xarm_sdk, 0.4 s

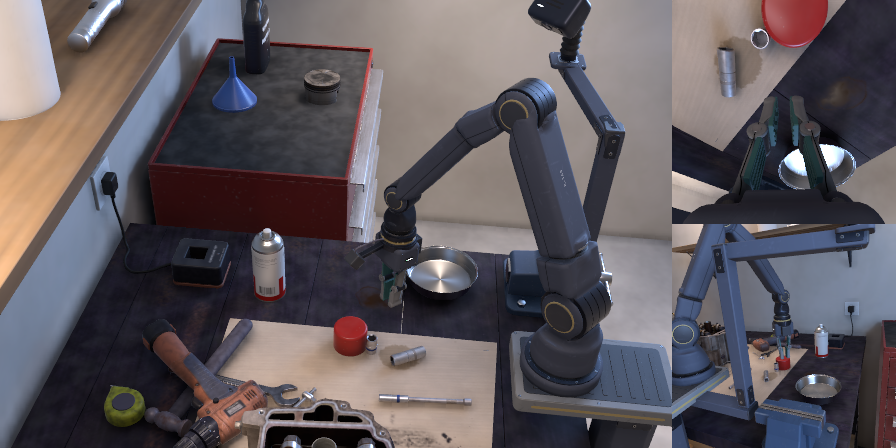R 399 -174 960, 3 3 -100, 66 -75 0, 12. Camera 378 979 2000, 9 -79 -61, -99 -12 1
arm.set_servo_cartesian([399.3, -174.1, 959.5, -179.8, -2.6, 41.0])
arm.set_gripper_position(109)

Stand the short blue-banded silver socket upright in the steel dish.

arm.set_servo_cartesian([403.8, -163.7, 958.2, -180.1, -2.2, 33.4])
arm.set_gripper_position(330)
